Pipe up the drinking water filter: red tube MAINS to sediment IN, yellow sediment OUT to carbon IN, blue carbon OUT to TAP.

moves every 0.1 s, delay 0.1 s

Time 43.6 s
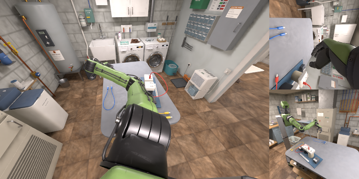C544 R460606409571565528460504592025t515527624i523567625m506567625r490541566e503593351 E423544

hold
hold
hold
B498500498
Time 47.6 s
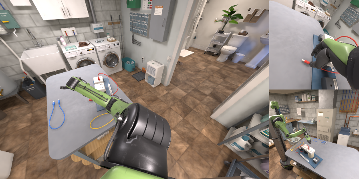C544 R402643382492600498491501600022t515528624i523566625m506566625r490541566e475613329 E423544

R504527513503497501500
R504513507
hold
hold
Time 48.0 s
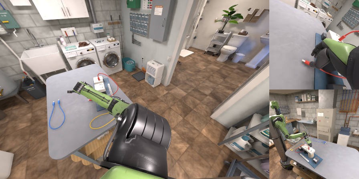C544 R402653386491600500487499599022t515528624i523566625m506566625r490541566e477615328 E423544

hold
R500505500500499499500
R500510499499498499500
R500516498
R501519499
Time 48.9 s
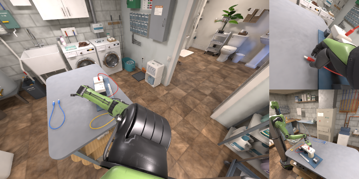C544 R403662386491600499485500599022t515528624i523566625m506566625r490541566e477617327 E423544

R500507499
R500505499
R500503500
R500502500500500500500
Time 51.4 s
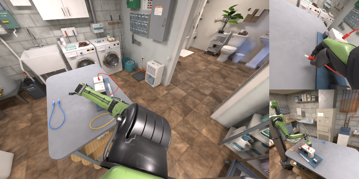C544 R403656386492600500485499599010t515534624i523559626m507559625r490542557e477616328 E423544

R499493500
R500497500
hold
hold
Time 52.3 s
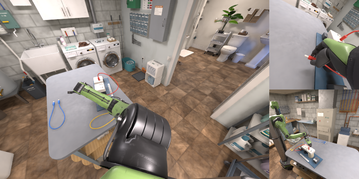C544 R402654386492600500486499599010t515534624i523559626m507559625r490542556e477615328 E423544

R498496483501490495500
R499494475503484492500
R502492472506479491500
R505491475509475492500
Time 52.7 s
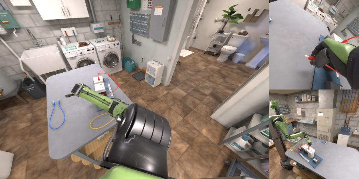C544 R403652378500600503468497595010t515534624i523559626m507559625r490542556e478617327 E423544

R507492480512474493500t504521492i498487495m499491496r500501499
R509492485514474494500t504523491i498486495m499490496
R509493489516475495500t504525490i498485494m499489495
R509494493517476496500
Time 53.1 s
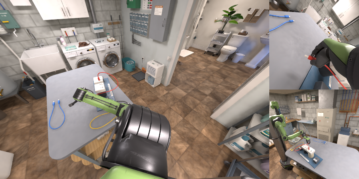C544 R406648371506597523435486574010t515534624i524559626m506559625r490543555e488622325 E423544

R508495493517476497500
R508496493517476497500
R507497493518476497500
R507499492517476497500t504523492i497487495m499490496
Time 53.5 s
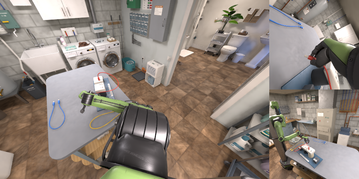C544 R410645370497588548413475541009t515534624i524559626m506559625r490543555e503623328 E423544

R507501491517476497500t503519494i497488496m499492497
R507502489517475497500t503519493
R507504488517475497500t503520493
R508507488516475497500
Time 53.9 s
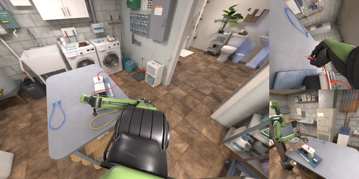C544 R412645366480573565404473500010t515534624i524559626m505559625r490543555e517619331 E423544

R510509487515475497500t503521492i498487495m500492496
R512510487515476497500t503522491i497486494
R512511489513477498500m500491496
R511510492510482498500
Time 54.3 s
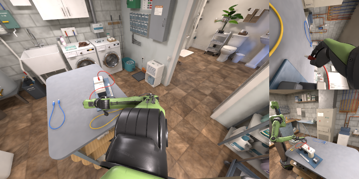C544 R415648361458558570410482461009t515534624i523559626m505559625r490543555e528612335 E423544

R509507495507488498500
R505503498504494499500
R501501499
hold
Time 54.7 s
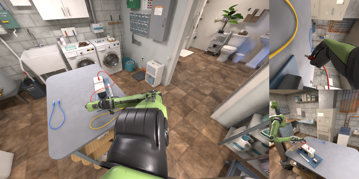C544 R418650359449553567417488446009t515534624i523559626m505558625r490543555e532607337 E423544

hold
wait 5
R500497500
R500491500e500491500
R500484499e500484499
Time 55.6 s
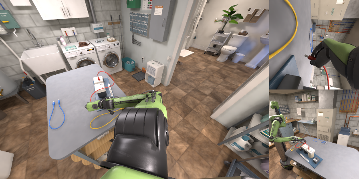C544 R418650359449553567417488446009t515534624i523559626m505558625r490543555e532607338 E423544

R500481499t502522492e500481499
R500485499e500485499
Re500492499
R500499500t502519493i499488495m500493496
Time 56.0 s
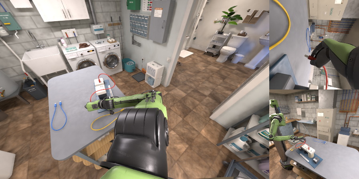C544 R417650359449553568417488446010t515534624i523559625m505559625r490543555e532607338 E423544

hold
hold
hold
hold
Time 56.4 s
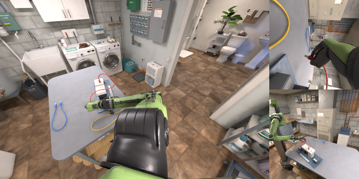C544 R418650359449553567417488446010t515534624i524559625m506559624r490543555e532607337 E423544

hold
hold
R501501504502496501500
R502503508503492502500
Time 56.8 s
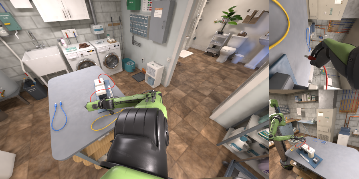C544 R417650359448553567417488446010t515534624i524559625m506559624r490543555e532607337 E423544

R504503512505487504500
R506502515507483505500
R511500516508481506500
R515496516508480507500
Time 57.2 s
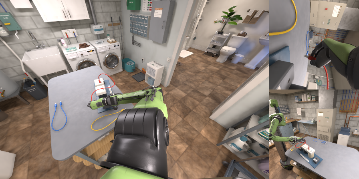C544 R419651364432544559431489429010t515534624i524559625m506559624r490543555e533602341 E423544

R520493515508480507500
R524492513507480507500
R529494511507481506500
R532496510506484506500t502522492i497486495m500492496
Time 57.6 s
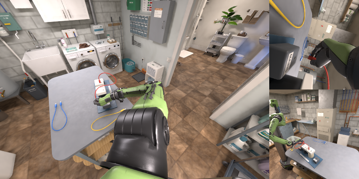C544 R426649369415532543453491412010t515534624i524559625m506559624r490543555e533595345 E423544

R529497508505488505500t503525491i497485495m500490496
R523500504504492504500t503527489i496483494m500489495
R512501501
R504501500t503520493i497487495m500492497
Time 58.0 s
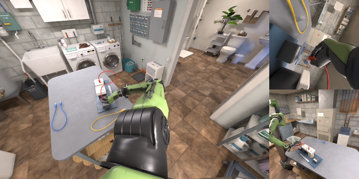C544 R439647372406522527471496404009t515534624i524558626m506559625r490543555e534592346 E423544

Rt503519494m500493497
Rt503519493
hold
hold
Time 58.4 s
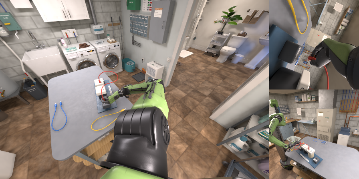C544 R439647373406522527471496404010t515534624i523558626m507559625r490543555e534592346 E423544

R499503499498502502500
R499507499496505503500
R499509499497505502500
R500509499499504501500
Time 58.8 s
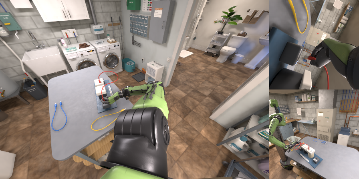C544 R439649372407521530467492406010t515534624i523558626m507559625r490543555e534595344 E423544

R500508499500504500500
R500507499500504500500
R500506499500503500500
R500505499500502500500
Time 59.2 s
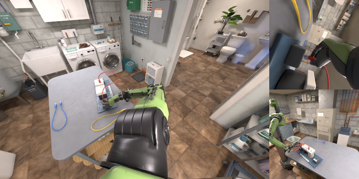C544 R439653372408520535463491408010t515534624i523558626m507559625r490543555e535599342 E423544

R499504500500501500500
R499503500500501500500
R500503500
R500503500t505522492i498487495m499491496
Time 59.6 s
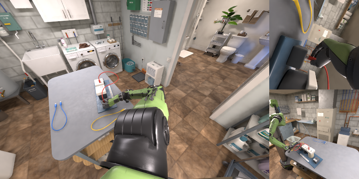C544 R438654372409520537461491408010t514534624i523558626m507559625r490543555e535600341 E423544

R500503500500501499500t506525490i498485494m499489495
Rt507528489i497484493m499488494
R501502501
hold
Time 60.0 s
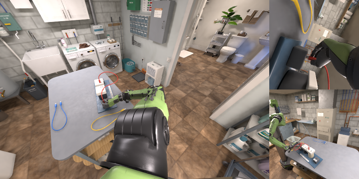C544 R438654372410520538460491409009t513534624i524557625m506559625r490543555e535601341 E423544

hold
hold
hold
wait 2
R501502501500501500500t510538481i496479490m499482491
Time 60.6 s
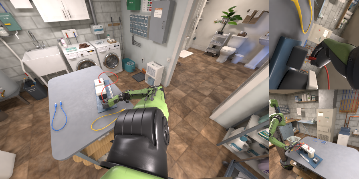C544 R438654372410520537460491409009t513534624i523557625m506559625r490543555e535601341 E423544

R501504503497502501500t510541478i496477489m499481490
R501507504494504501500t510541477i494477488m498481489
R502511504495505500500
R501512503498505499500t508542476i495477489m504482490
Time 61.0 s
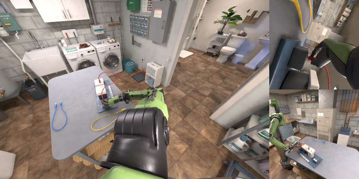C544 R438656373410521539458486410007t513535624i524557625m500557624r490543555e534603341 E423544

R501510502i495477490
Rm503480490
R501504503500499499500
R501497502500497500500
